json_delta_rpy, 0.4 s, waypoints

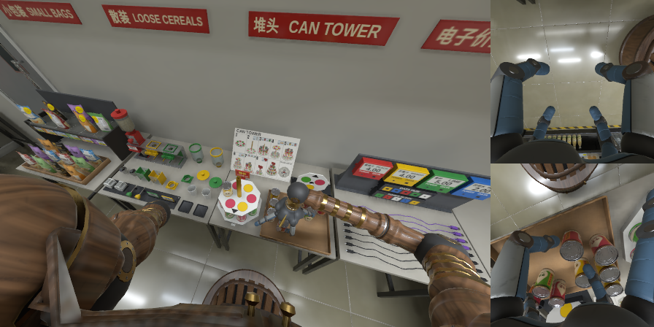R 466 -104 105, 0 0 -100, 93 38 0, 72, tips 0 -46 179, 146 0 158, 0 46 179, -146 0 158. L 80 782 26, 0 0 -100, 64 -77 0, 120, tips 0 70 179, 69 0 179, 0 -69 179, -69 0 179. Base. Camera 110 20 934, 63 15 -76, 23 -97 0

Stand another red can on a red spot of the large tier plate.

{"right": {"position": {"x": -1.5, "y": -0.2, "z": -22.3}, "grip": 0.23, "thumb": {"thumb_x": 0.0, "thumb_y": 11.8, "thumb_z": -1.9}, "index": {"index_x": -0.6, "index_y": 0.0, "index_z": 0.7}, "middle": {"middle_x": 0.0, "middle_y": -14.1, "middle_z": -2.8}, "ring": {"ring_x": 0.9, "ring_y": 0.0, "ring_z": 0.9}}, "left": {"position": {"x": 0.0, "y": 0.0, "z": -0.1}, "grip": 0.62, "thumb": {"thumb_x": 0.0, "thumb_y": -0.2, "thumb_z": 0.0}, "index": {"index_x": 0.4, "index_y": 0.0, "index_z": 0.0}, "middle": {"middle_x": 0.0, "middle_y": -0.4, "middle_z": 0.0}, "ring": {"ring_x": -0.4, "ring_y": 0.0, "ring_z": 0.0}}, "base": {"forward": -0.1, "left": 0.0, "turn_left": 0.0}}
